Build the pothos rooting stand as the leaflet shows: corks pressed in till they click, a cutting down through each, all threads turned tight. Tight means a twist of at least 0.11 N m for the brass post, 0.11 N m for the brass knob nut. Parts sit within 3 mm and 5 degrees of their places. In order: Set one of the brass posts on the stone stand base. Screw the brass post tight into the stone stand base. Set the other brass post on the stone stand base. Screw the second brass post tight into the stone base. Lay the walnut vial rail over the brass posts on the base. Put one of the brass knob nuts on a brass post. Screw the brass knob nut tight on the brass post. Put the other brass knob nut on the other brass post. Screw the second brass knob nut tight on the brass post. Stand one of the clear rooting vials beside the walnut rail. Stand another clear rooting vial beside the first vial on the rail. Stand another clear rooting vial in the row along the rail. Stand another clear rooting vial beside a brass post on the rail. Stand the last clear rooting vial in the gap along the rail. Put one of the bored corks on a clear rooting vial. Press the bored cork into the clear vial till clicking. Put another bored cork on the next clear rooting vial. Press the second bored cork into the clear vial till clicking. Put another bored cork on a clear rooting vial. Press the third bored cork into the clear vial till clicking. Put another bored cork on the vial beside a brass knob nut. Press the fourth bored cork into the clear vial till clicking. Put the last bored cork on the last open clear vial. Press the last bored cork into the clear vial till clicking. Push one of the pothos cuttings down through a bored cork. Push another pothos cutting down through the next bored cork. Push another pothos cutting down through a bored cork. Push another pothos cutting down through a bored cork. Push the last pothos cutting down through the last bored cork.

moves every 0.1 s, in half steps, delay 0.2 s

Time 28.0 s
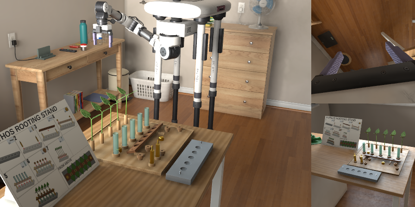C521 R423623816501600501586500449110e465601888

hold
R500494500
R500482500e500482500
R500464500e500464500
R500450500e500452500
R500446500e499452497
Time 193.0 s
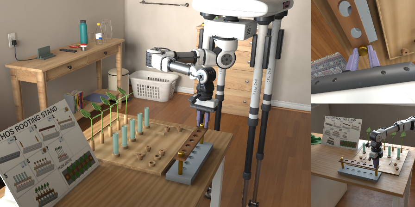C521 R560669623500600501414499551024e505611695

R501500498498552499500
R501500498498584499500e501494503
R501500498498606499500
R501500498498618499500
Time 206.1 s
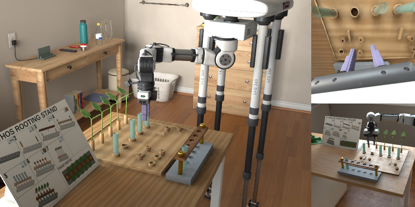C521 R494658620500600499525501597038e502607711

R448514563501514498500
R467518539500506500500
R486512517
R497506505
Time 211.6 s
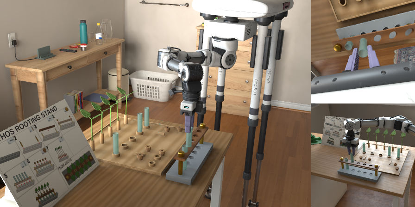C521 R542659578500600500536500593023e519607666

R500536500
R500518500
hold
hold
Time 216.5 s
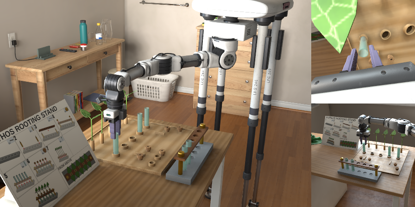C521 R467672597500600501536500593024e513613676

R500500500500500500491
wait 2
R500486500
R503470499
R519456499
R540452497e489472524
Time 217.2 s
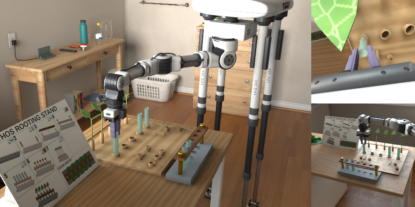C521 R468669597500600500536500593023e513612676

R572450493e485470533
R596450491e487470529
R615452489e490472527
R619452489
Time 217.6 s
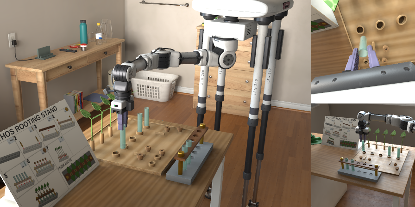C521 R480659596499600500536500593023e510606682

R621454490
R622456489
R623458487e508476489
R623460487e512474482
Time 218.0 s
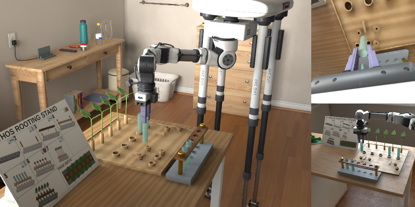C521 R505650594499600500536500593023e509602684

R623462487e516476475
R622466489499502497500e518480471
R618472489e520484468
R605478491e520488468
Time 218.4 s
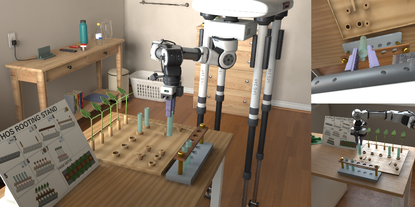C521 R529642591499600500537500593023e512597679

R577490492e516492475
R548504496e509496487
R519508499e504502493
R507504499
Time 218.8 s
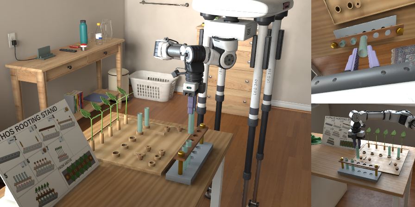C521 R546640590499600500537500593023e515595674

hold
hold
R498516499
R497534501
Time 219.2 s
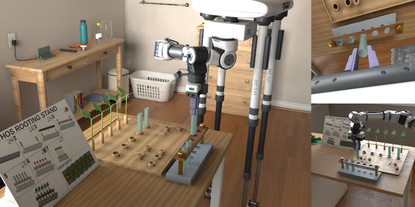C521 R547640590500600500537500593023e516595674

R497546501
R499550502
R500568500e494528503
R500584500
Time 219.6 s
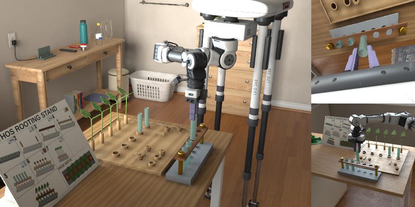C521 R546649590500600500537500593023e514600674

R500584500
R500570500
R500550500
R499534502
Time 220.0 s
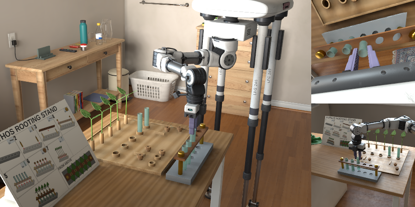C521 R546664590500600500537500593023e513608675

R497518501
R500506500
hold
hold
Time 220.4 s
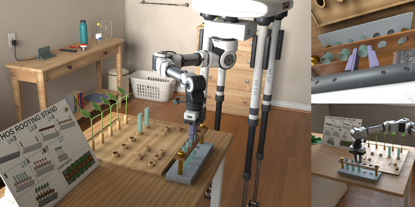C521 R546669590500600500537500593023e513610675

R500502500500500500510
R500502500500500500508e501492498
hold
hold
R500500500
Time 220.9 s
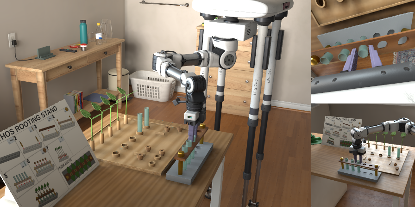C521 R546669590500600500537500593033e513609675

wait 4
R500486500
R496470503500500500507
R485462515
R472464530
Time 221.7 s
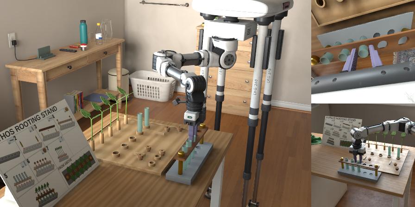C521 R546667590500600500537500593031e513608675

R449472557e470484563
R428478579e462486591
R414484592e461494606
R412488596e468496605
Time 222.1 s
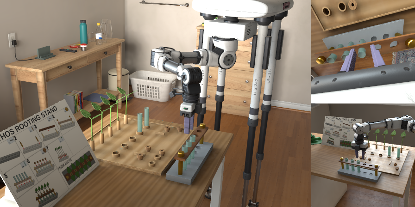C521 R539661598500600500537500593038e508605687

R414492597e474498611
R414494597e482498609
R413494598503498499500e489504605
R411496597e496500600
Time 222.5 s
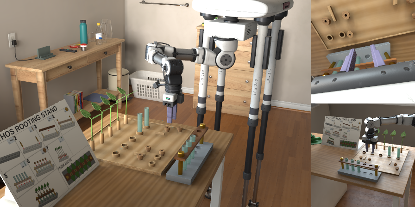C521 R521658617500600499537501593038e503605710

R411500597e501506603
R412502596e507504597
R417504591e510510587
R426510583e512510575
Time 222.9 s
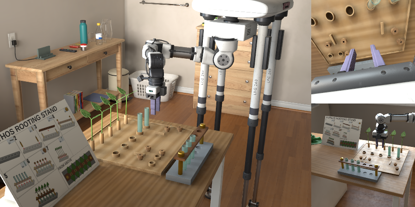C521 R503658637500600500536500593038e503606730

R445516559e511508556
R468518535
R485512515
hold
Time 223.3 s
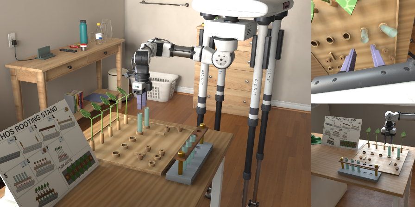C521 R490660652501600500536500593038e505608742

hold
hold
R501508498499500502500
R501520498
R502536501
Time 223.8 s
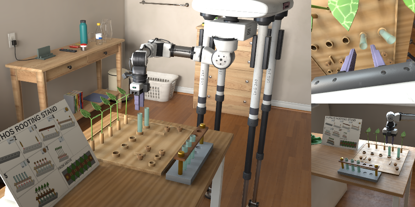C521 R489661653500600500536500593038e505608742

R502546501
R500544500
R500530500
R500516500
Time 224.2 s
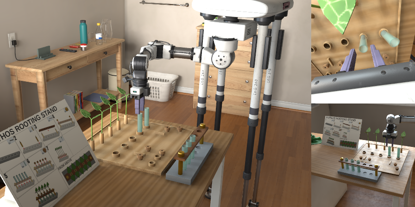C521 R489669653500600500536500593038e505613743

hold
hold
R500498500500500500480
hold
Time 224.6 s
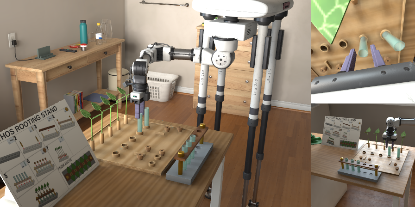C521 R489672653500600500536500593038e505614743

hold
hold
hold
hold
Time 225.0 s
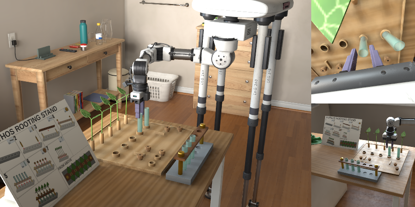C521 R489671653500600500536500593024e505614743

R500500500500500500491
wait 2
R500484500
R504466497
R524450486500496500500e497468485
R550446470500490500500e495462475
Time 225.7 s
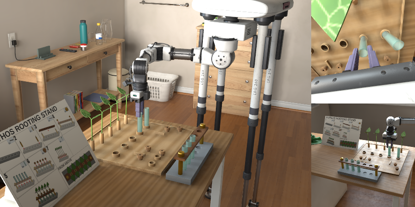C521 R489668653500600500536500593023e505613743

R579444451502480501500e492462459
R599446440500470500500e491472445
R611446433501462498500e491472429
R614450432501460498500e494472419
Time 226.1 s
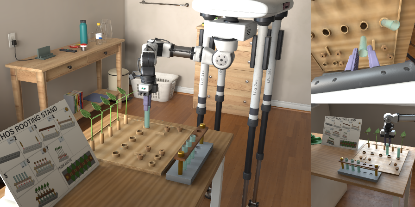C521 R504657644499600500524500597023e503605735

R615452430501460498500e497476410
R615454430500462500500e502476403
R617456431498462499500e509474400
R617458431498462499500e516474395
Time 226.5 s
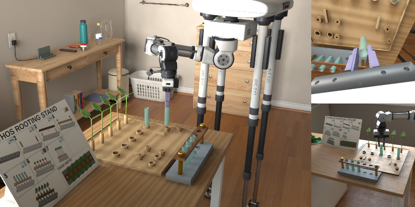C521 R527647630499600501496499600023e503600717

R614464432499464497500e522474396
R604474438501470498500
R578488453500482500500
R549502472500492500500
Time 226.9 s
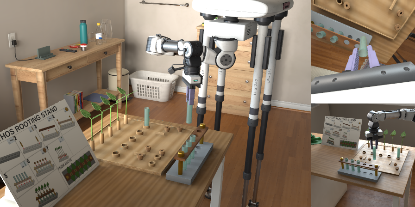C521 R552639615500600501470499595023e507595696

R521506486498498499500
hold
R500500500
hold
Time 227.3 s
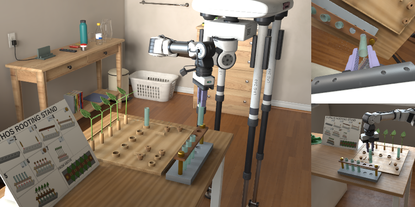C521 R556640613500600500468500595023e509595689

R500502500
R500516500
R499532502
R497544501e496516503
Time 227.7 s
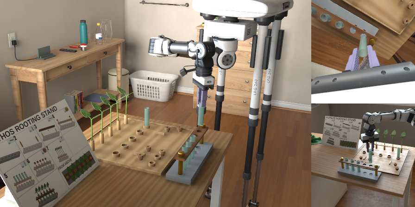C521 R556642613500600500468500595023e508596689

R497550501
R500568500
R500584500
R498584499e496538500
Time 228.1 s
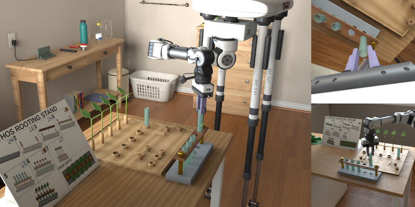C521 R556652613500600500468500595023e507601690

R499570502
R500550500
R500534500
R498518499
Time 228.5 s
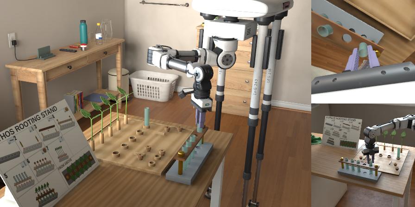C521 R556666613500600500468500595023e506608690

hold
hold
R500502500500500500510
R500502500502500501508
hold
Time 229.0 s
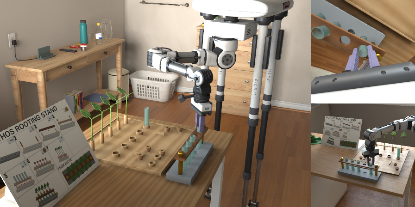C521 R556668613500600500468500595023e506609690

hold
R499502502500500500500
hold
hold
